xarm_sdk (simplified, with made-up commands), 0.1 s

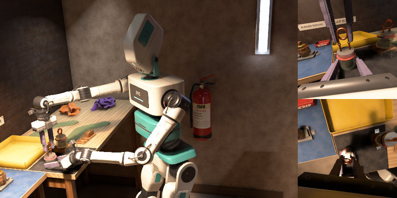R 624 -173 113, 0 0 -100, -91 -41 0, 35. L 625 -174 22, 55 -78 -31, -82 -57 0, 60. Base. Camera 954 1556 921, -46 -83 -32, -86 50 -6
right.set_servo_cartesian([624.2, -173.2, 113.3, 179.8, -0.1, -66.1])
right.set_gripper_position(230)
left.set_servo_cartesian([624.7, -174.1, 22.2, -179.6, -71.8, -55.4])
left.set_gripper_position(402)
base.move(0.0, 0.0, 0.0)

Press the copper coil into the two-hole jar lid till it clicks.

right.set_servo_cartesian([624.1, -172.9, 112.4, 179.9, -0.1, -66.1])
right.set_gripper_position(134)
left.set_servo_cartesian([624.6, -174.1, 22.4, -179.4, -71.8, -55.5])
left.set_gripper_position(372)
